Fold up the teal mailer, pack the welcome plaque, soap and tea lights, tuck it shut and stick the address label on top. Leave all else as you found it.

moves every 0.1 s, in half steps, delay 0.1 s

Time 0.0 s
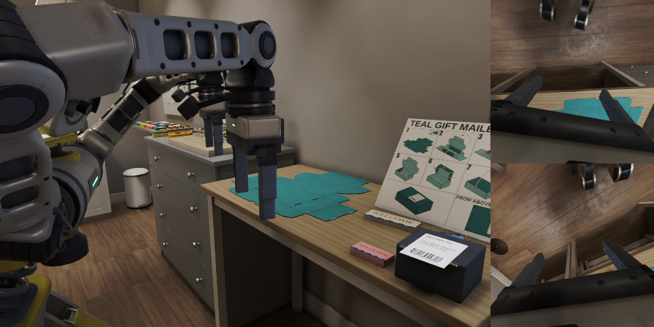C513 R499538371500600500472500596110e450491318 L477536466500600500472500596110e424494514

hold
R500496500 L500496500
R500486500e500486500 L500486500e500486500
R500470500e500470500 L500470500e500468500
R500458500e500458500 L500458500e500458500
R500450500e499454502 L500450500e500456497
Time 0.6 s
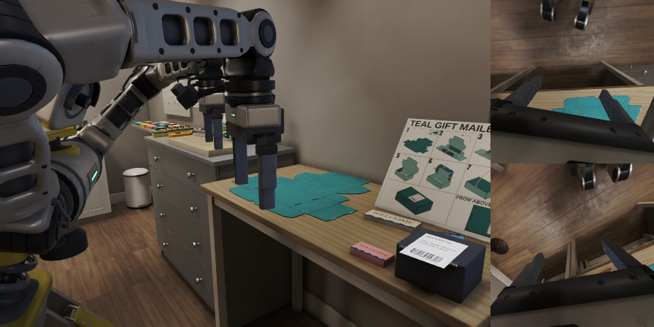C513 R499534371500600500472500596110e450487318 L477531466500600500472500596110e424490514

R500450500e499456502 L500450500e500456497
R500456500e500458500 L500456500e500458500
R500458500e500458500 L500458500e500458500
R500458500e500458500 L500458500e500458500
R500460500e500458500 L500460500e500460500
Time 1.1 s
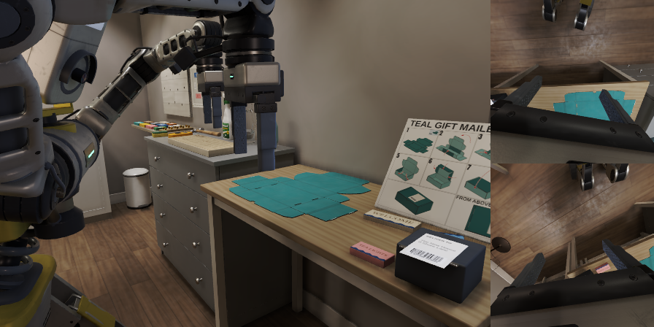C513 R499521370500600500472500596110e450476318 L477518466500600500472500596110e424479514

R500460500e500460500 L500460500e500460500
R500460500e500460500 L500460500e500460500
R500460500e500460500 L500460500e500460500
R500462500e500460500 L500462500e500460500
R500470500e501462498 L500470500e500462503
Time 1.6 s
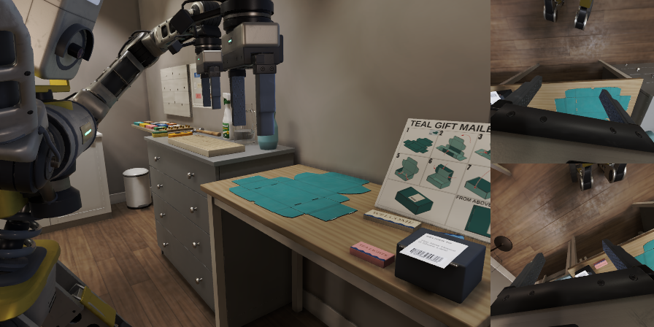C513 R499510370500600500472500596110e450464318 L477507466500600500472500596110e424468514

R500484500e503474497 L500484500e500474503
hold
hold
hold
hold
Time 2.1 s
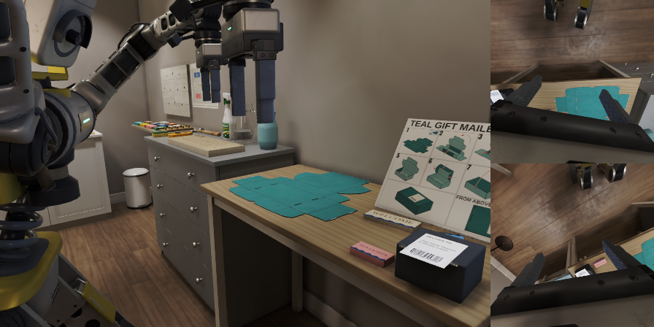C513 R499507370500600500472500596110e450459318 L477504466500600500472500596110e424462514

hold
B501500503
B505500512
L500500500 B511500525
R503500503 B516501538
B520501549
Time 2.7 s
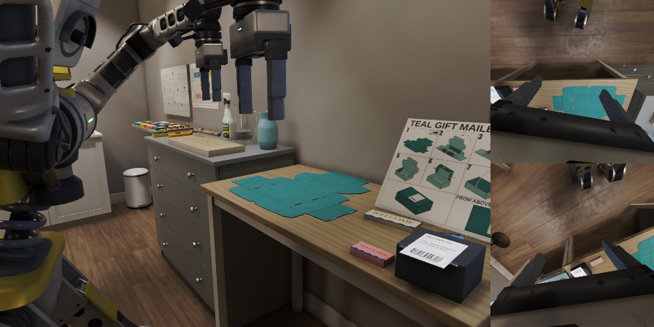C513 R504507377500600500467500594110e456459321 L477504471500600500467500594110e422462516

R500500503 L499500502 B524501558
L499500502 B528501565
R500500503 L500500503 B530502571
R500500503 B531502575
B532502577
